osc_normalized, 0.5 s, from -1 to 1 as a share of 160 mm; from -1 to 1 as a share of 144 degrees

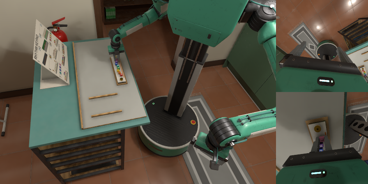R 100 -513 51, -3 3 -100, -70 72 4, 17. L 630 245 303, 0 1 -100, 0 -100 -1, 110. Base. Camera 1039 115 1063, -57 -26 -78, -48 87 6

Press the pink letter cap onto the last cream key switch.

[-0.001, 0.003, -0.004, 0.002, 0.001, 0.000, 0.41, 0.000, 0.000, 0.000, 0.000, 0.000, 0.000, -1.00, 0.000, 0.000, 0.000]
